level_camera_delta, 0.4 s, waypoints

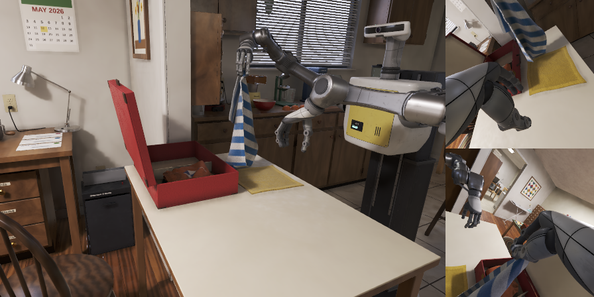R 98 70 1313, -9 91 -41, -19 -42 -89, 0, tips 17 45 135, 27 55 136, 2 53 136, -11 49 131. L 258 290 978, 0 100 0, 69 0 -73, 59, tips 12 -13 135, 25 -89 135, 7 -89 136, -11 -89 132. Base. Camera 522, 1 30 95, 100 -3 0

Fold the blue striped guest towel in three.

R500500500500500500500t505536483i494481491m503489494r500502501 L500500500500500500501t500500500i500500500m500500500r500500500 B500500500
